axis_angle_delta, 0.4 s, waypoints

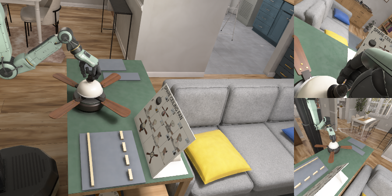R 497 -78 213, -1 -1 -100, 89 -45 0, 34, tips 20 30 149, 31 83 150, 8 83 150, -13 49 77. Base. Camera 172 -1248 1014, 43 68 -60, 89 -42 16

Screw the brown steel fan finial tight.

position: 0.2 0.1 0.0; rotation: 0.02 -0.01 1.00 34.0; gripper: 3.4; thumb: 0.0 0.0 -0.1; index: 0.0 0.0 -0.1; middle: 0.0 -0.1 0.0; ring: 0.0 0.0 0.2
base: 0.0 0.0 0.0
